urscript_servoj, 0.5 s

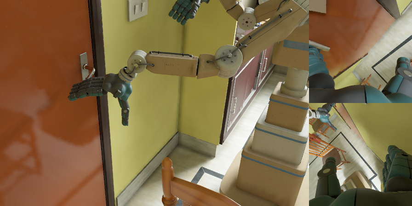R joints 56 -1 90 43 -109 89, 603 74 1126, 19 63 -75, 73 -60 -33, 156, tips 0 -96 181, 43 93 184, 14 93 184, -14 93 184, -43 93 184. L joints 31 54 48 42 -55 10, 638 754 897, 52 31 -79, -67 -43 -61, 156, tips 0 123 161, 43 -121 166, 14 -121 166, -14 -121 166, -43 -121 166. Torso joints 532. Camera -115 1588 1587, 44 -74 -51, -86 -52 1
servoj([0.9780, -0.0145, 1.5703, 0.7474, -1.9015, 1.5579]) # right
rq_move(0) # right
set_thumb([0.000, -0.096, 0.181]) # right
set_index([0.043, 0.093, 0.184]) # right
set_middle([0.014, 0.093, 0.184]) # right
set_ring([-0.014, 0.093, 0.184]) # right
set_little([-0.043, 0.093, 0.184]) # right
servoj([0.5383, 0.9500, 0.8439, 0.7339, -0.9547, 0.1770]) # left
rq_move(0) # left
set_thumb([0.000, 0.123, 0.161]) # left
set_index([0.043, -0.121, 0.166]) # left
set_middle([0.014, -0.121, 0.166]) # left
set_ring([-0.014, -0.121, 0.166]) # left
set_little([-0.043, -0.121, 0.166]) # left
set_torso([0.532])

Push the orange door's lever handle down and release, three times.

servoj([0.9794, -0.0135, 1.5646, 0.7482, -1.8986, 1.5562]) # right
servoj([0.5444, 0.9187, 0.8205, 0.7009, -0.9373, 0.1766]) # left
set_index([0.043, -0.122, 0.166]) # left
set_middle([0.014, -0.121, 0.165]) # left
set_ring([-0.014, -0.121, 0.165]) # left
set_little([-0.043, -0.121, 0.165]) # left
